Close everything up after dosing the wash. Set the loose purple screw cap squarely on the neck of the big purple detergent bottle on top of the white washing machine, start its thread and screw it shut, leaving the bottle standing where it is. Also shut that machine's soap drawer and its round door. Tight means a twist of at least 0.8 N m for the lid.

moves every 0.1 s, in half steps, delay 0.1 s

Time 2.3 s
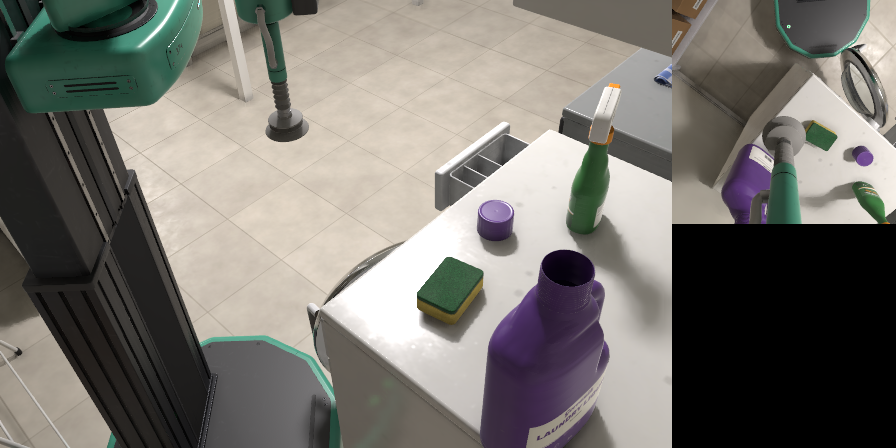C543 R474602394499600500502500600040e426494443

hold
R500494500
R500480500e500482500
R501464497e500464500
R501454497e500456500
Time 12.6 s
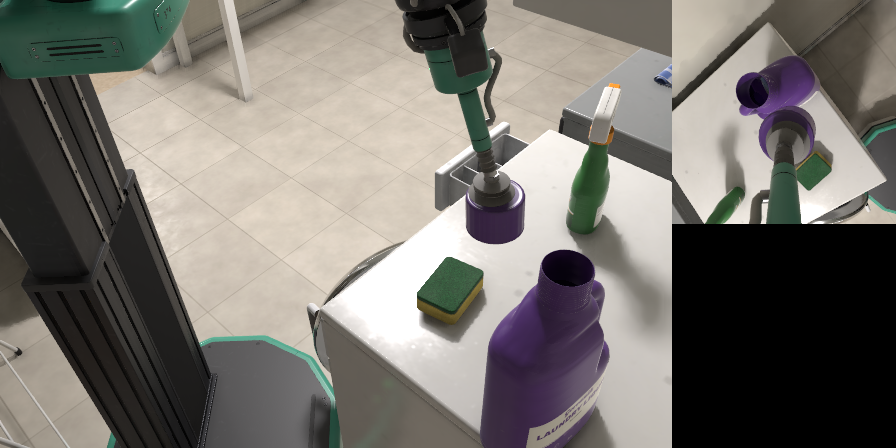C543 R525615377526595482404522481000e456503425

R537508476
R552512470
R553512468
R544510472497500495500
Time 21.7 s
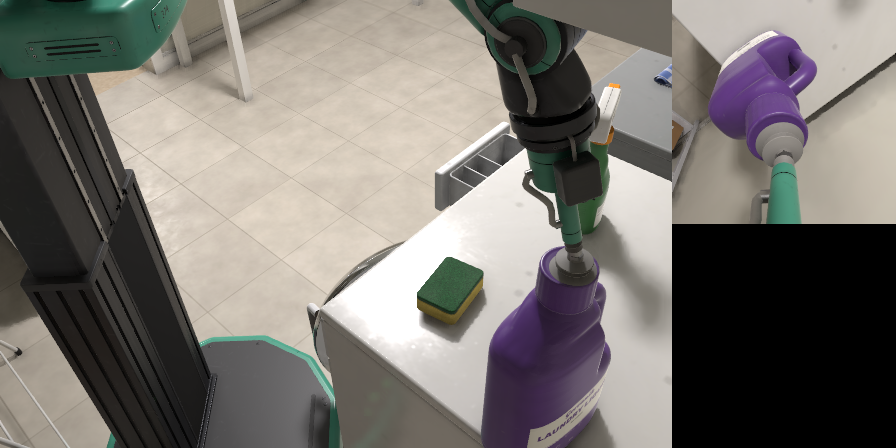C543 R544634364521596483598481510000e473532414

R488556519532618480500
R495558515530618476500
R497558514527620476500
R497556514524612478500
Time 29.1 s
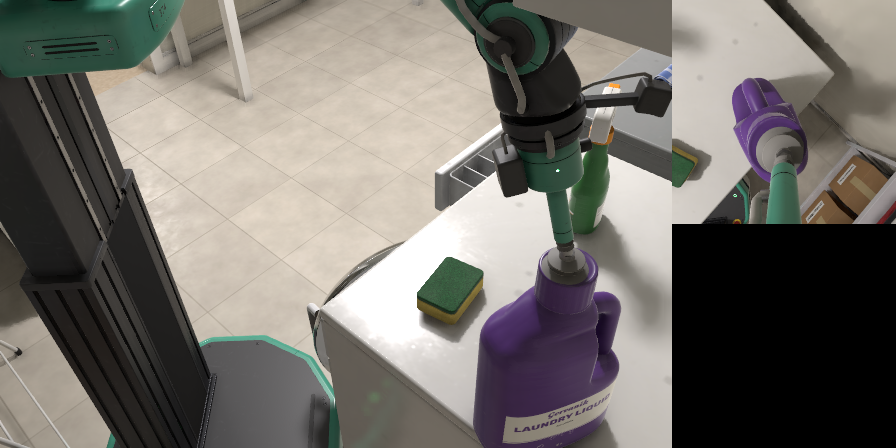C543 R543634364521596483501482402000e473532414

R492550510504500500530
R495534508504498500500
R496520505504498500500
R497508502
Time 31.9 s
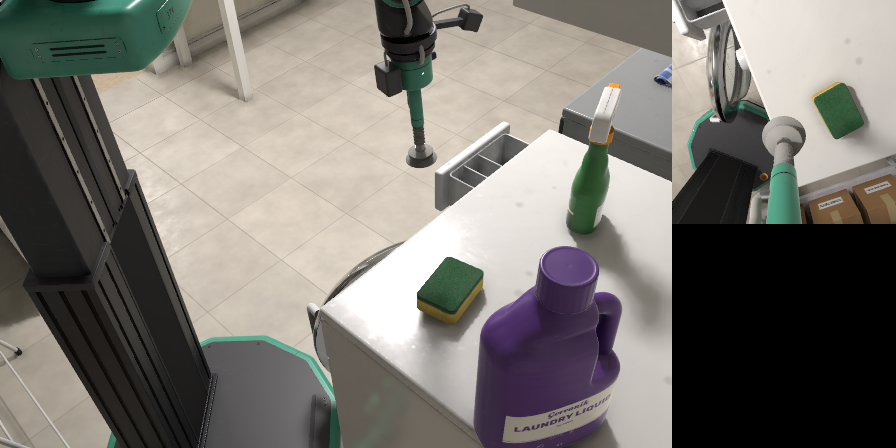C543 R511657448506600499550496414040e473516452

R493554597502472503500
R493554597503472501500
R494554599502472499500
R494554596502472499500
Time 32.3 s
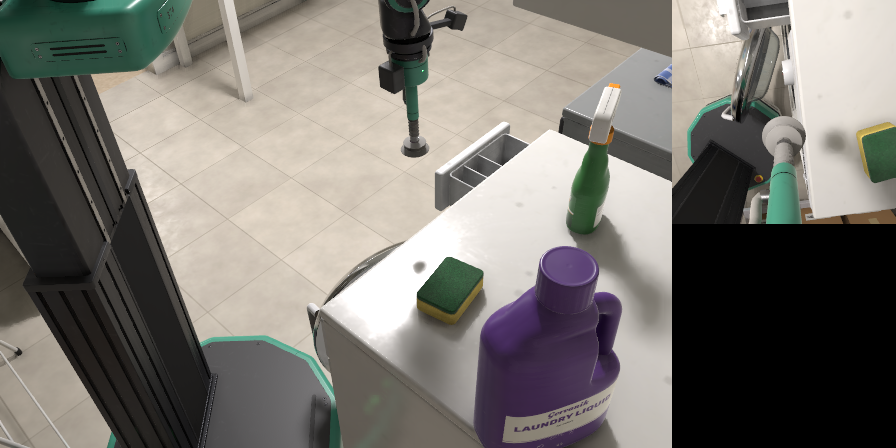C543 R510668470503600500567498426040e478526465

R494554596502472499500
R499556595503474498500
R503562591503476498500
R507570586502478499500
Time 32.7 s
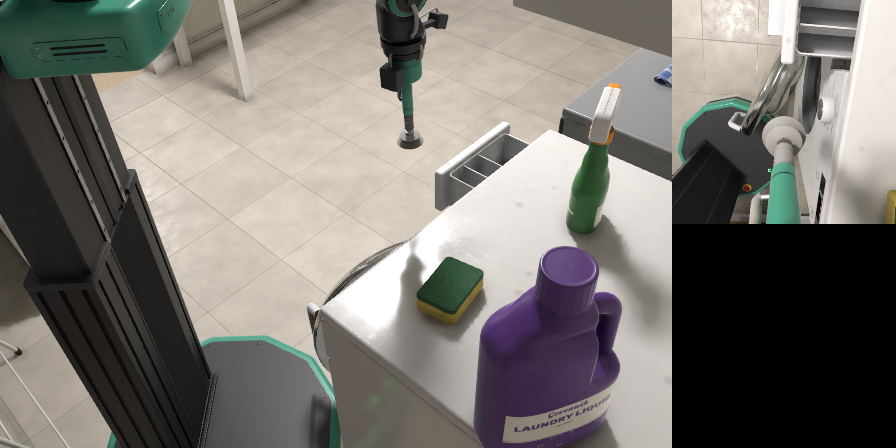C543 R510681491503600500581498441040e479538480

R513574577502482499500e512584552
R521578570502486499500
R523578559502490499500
R523572547503492498500
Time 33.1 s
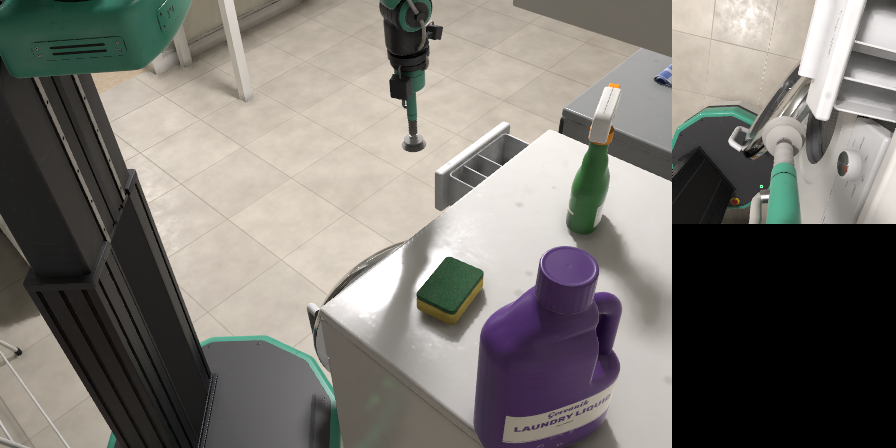C543 R513697508502600500588498453040e480557491

R526564533
R532556520
R541540498502504499500
R548526474502510496500
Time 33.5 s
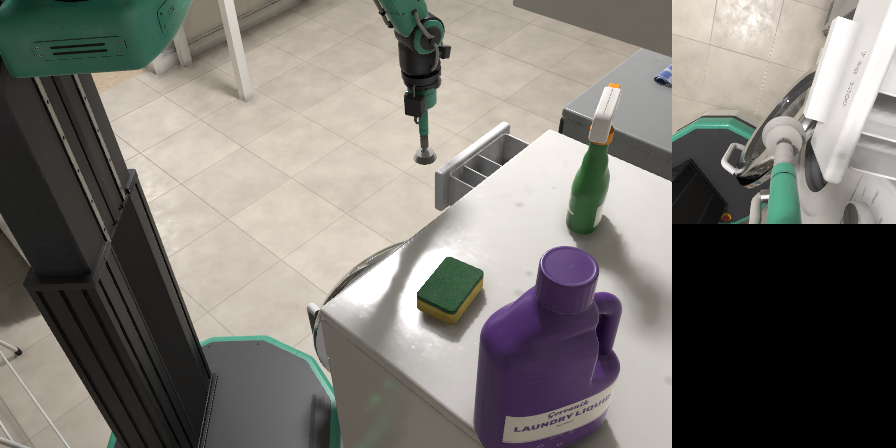C543 R519712516502600501590498457040e478577493

R550512459505514492500
R547504451507514489500
R549498447506514484500
R547498447505514485500
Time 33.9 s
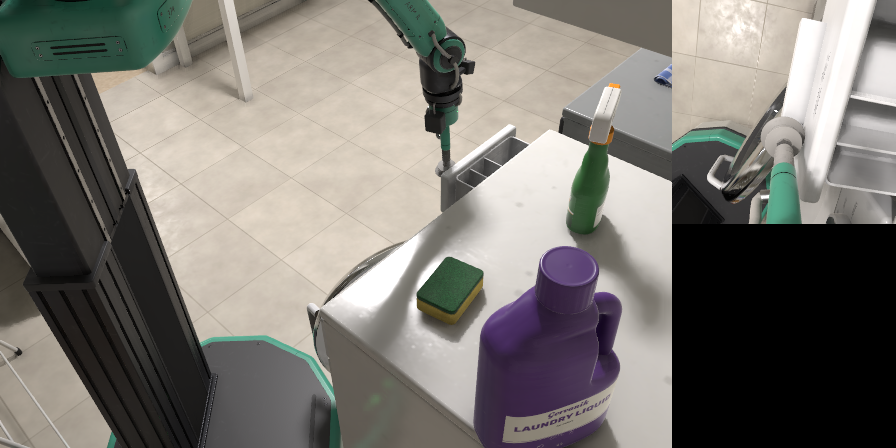C543 R529716509507600504586496449040e479585486

R541498453504514488500
R537498458502512489500
R529496467502508492500
R524498471502506492500
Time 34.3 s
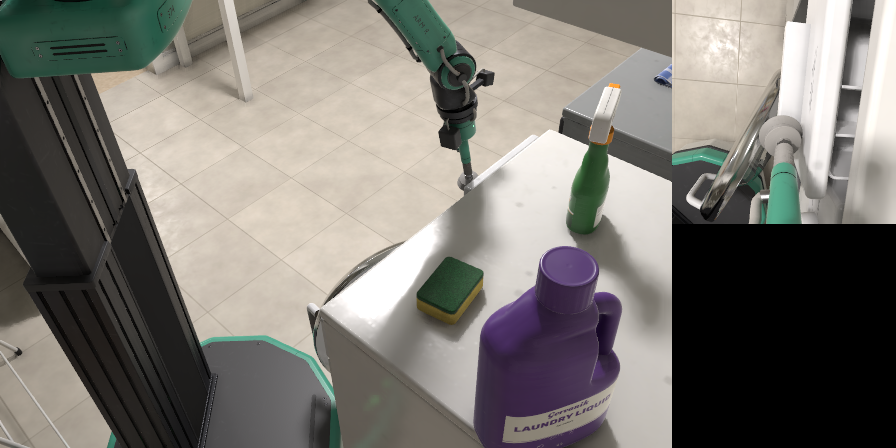C543 R539716500516598506580490440040e481585480

R518498477503506493500
R513498480501506494500
R507498489
hold
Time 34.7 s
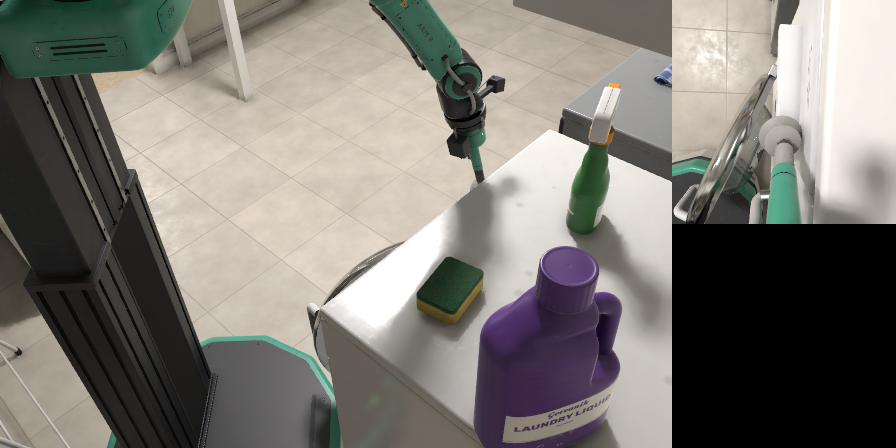C543 R543716495521598506576488437040e482586477

hold
R489496502500500500500
R471496511498496501500
R446498523490482506500
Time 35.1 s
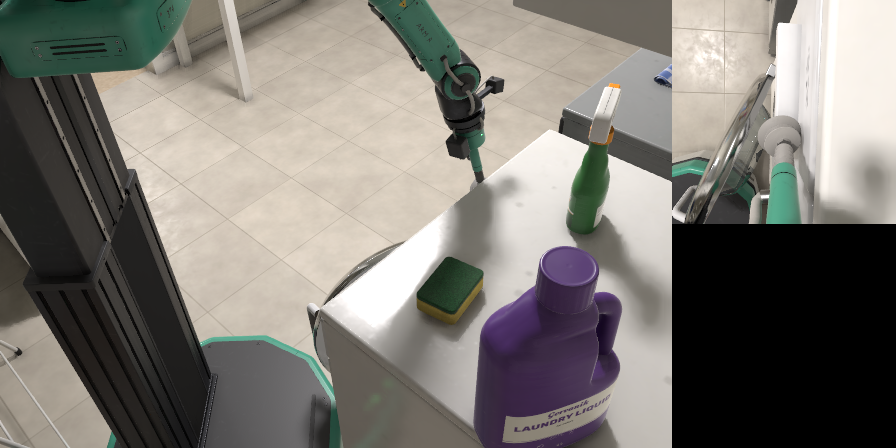C543 R543716495522597506576487437040e482585477

R427498530481470512500
R410498533476460515500
R399500531474456519500
R394500527472454520500
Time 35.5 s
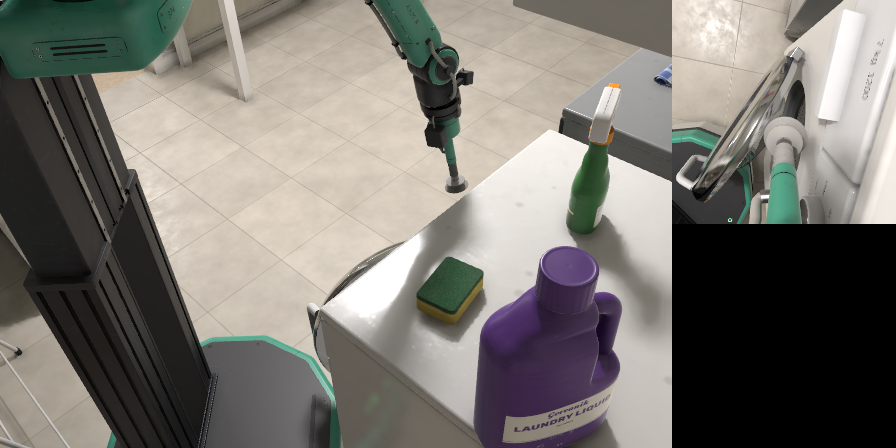C543 R528716500514599498588486455040e480580485

R394502523472454520500
R391504519471452518500
R392504516473452517500
R391504515472452520500
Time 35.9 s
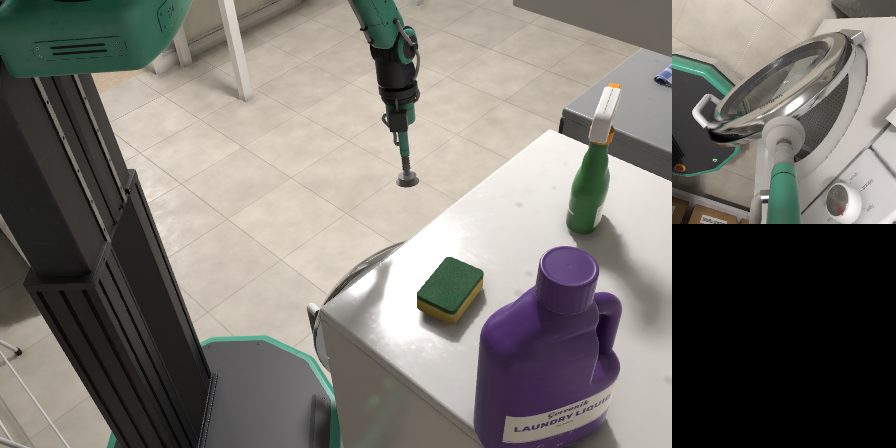C543 R506716506504598480599494491040e473578498

R391504515472454520500
R403504514476460518500
R419502511481466515500
R439502508486474511500
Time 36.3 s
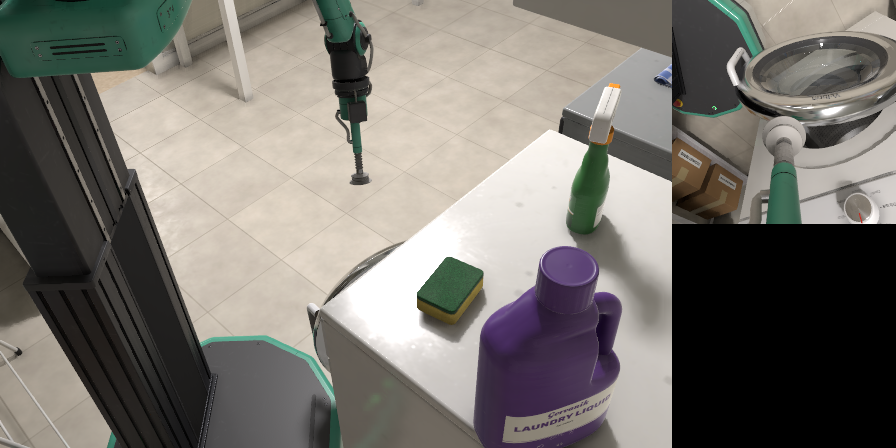C543 R484717509502592462597508524040e461581510

R458500505491482508500
R479500501495492503500
hold
hold
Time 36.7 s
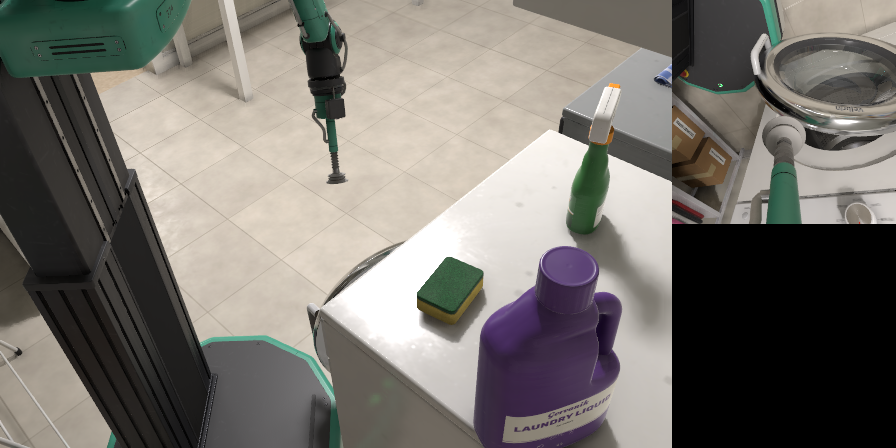C543 R474718511503589455591516537040e454583515

hold
hold
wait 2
R500500496
hold
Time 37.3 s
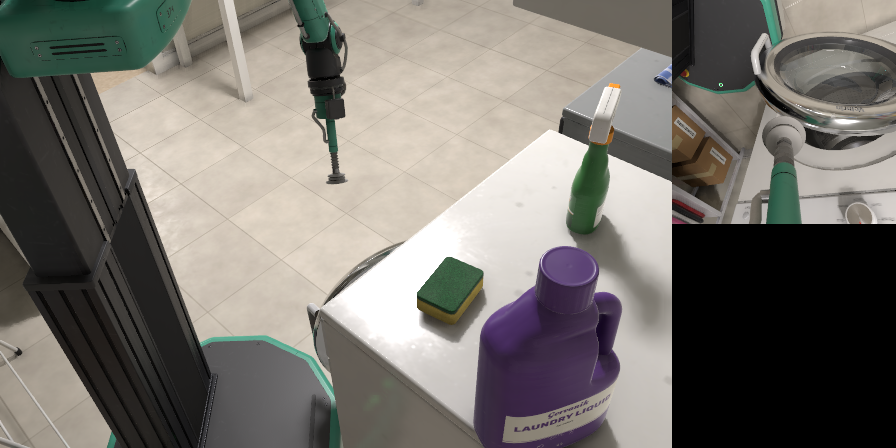C543 R475718511503589455592516537040e454583515

hold
hold
R499500498
R499508498e501512502
R499518498e501522502
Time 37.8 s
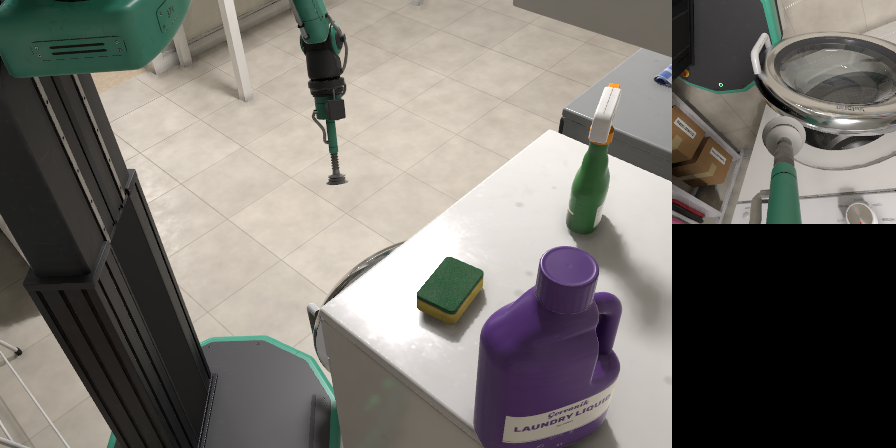C543 R475718510503589455592516537040e454584515

R499528498e501532502
R502534499e501538502
R499544498e500548500
R500552500e499558498
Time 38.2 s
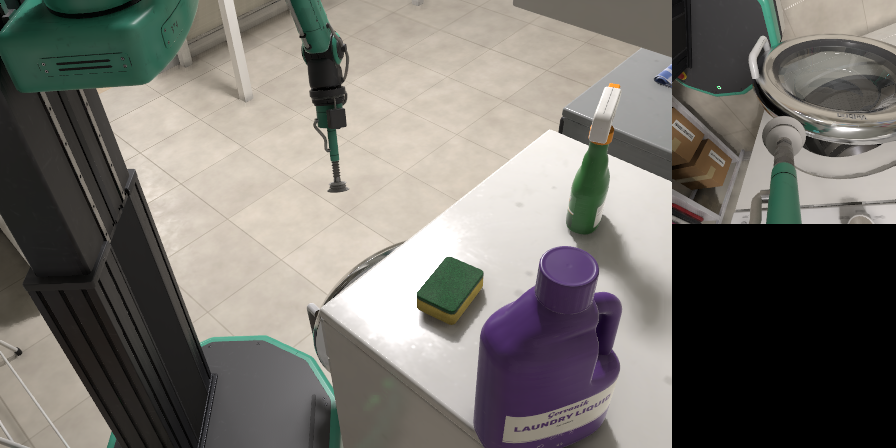C543 R475724510503589455592516537040e454590515

R499558498e498566497
R499552498e499558498
R499546498e499550498
R499540498e500544500
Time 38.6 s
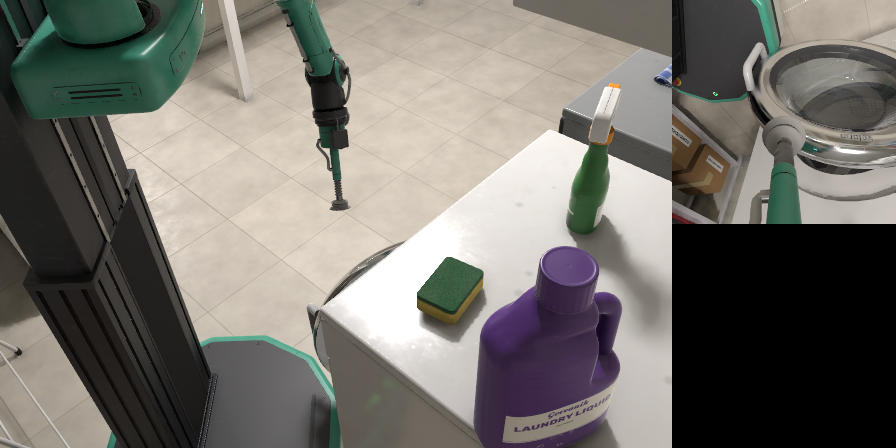C543 R475736510503589454592516537040e454602514

R498542497e500544500
R500540500e500544500
R499540498e500544500
R500536500e501540502
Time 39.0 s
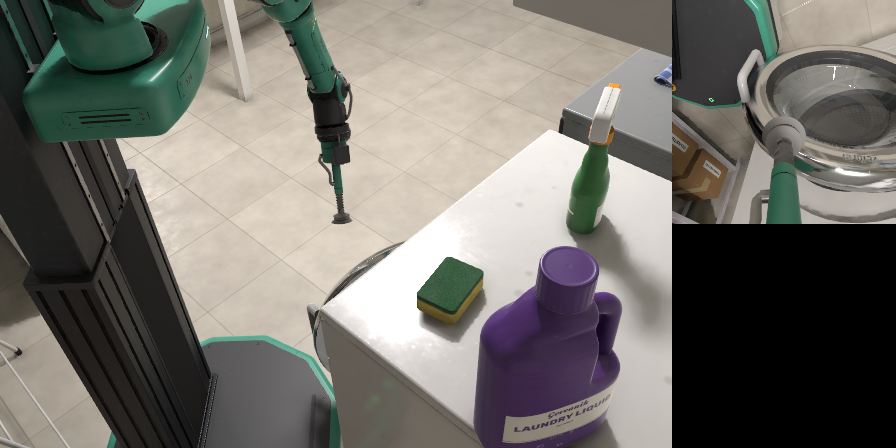C543 R475746510503589454592516537040e454611514

R499538498e500542500
R499538498e500542500
R499540498e500544500
R500540500e500542500
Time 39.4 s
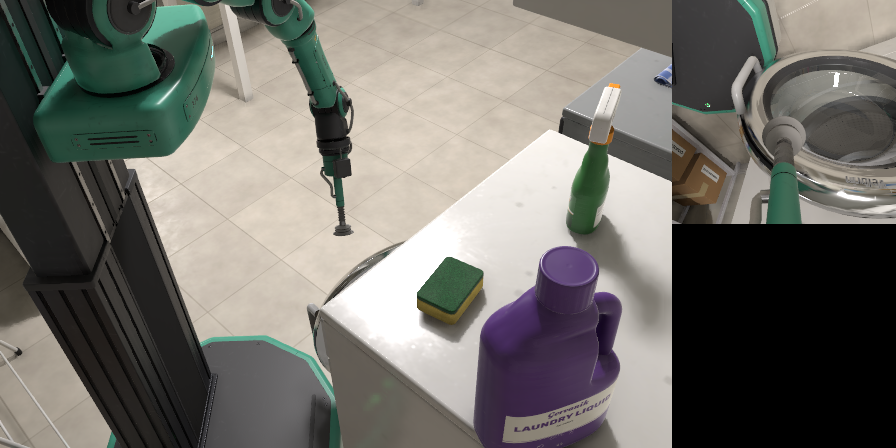C543 R475754510503589455592516537040e454620514

R500538500e500542500
R499536498e500540500
R499538498e500542500
R499540498e500544500
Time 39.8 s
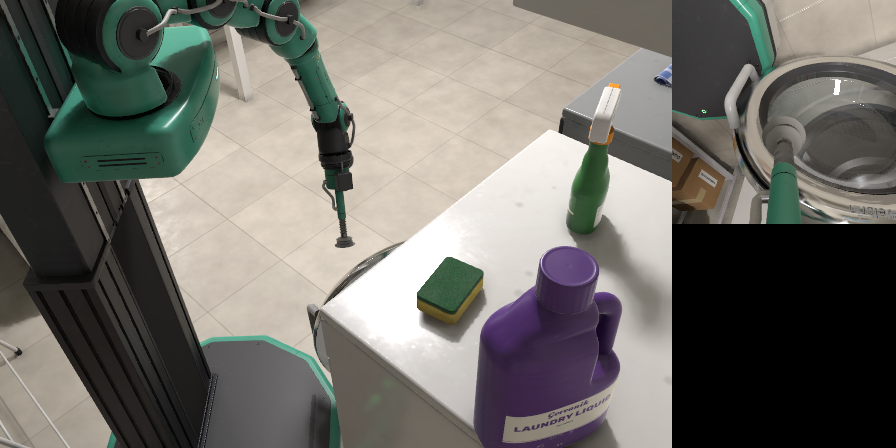C543 R475763510503589455592516537040e454629514

R499538498e500542500
R499536498e500538500
R499532498e501536502
R499526498e502528503
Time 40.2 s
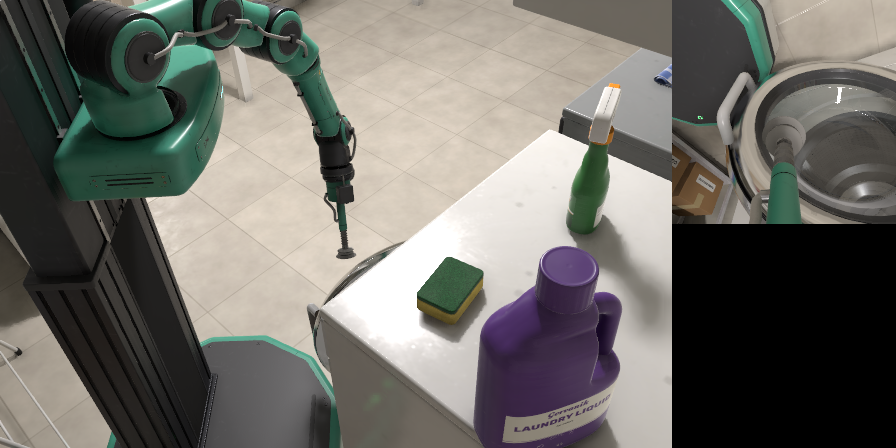C543 R475771510503589455592516537040e454637514

R500516500e502518503
hold
hold
hold
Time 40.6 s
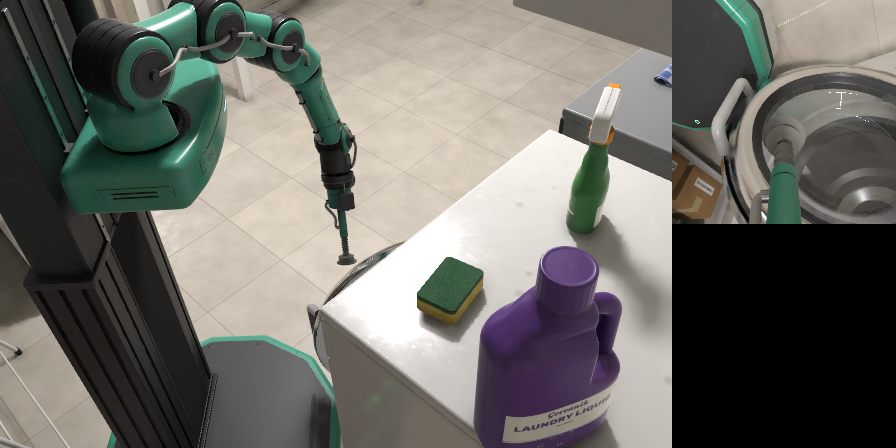C543 R475775510503589455592516537040e454641515

hold
hold
R502496477
R505490456
R508486445
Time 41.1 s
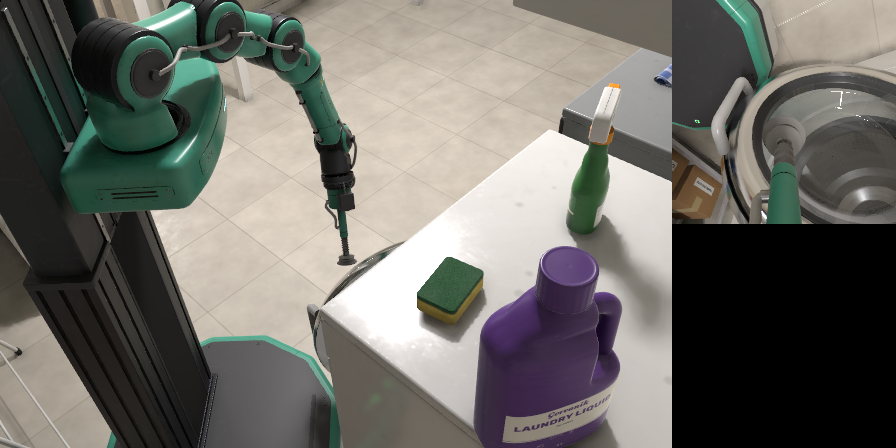C543 R475775509503589455592516537040e455640515

R507486441
R510490437
R513492438
R514496437
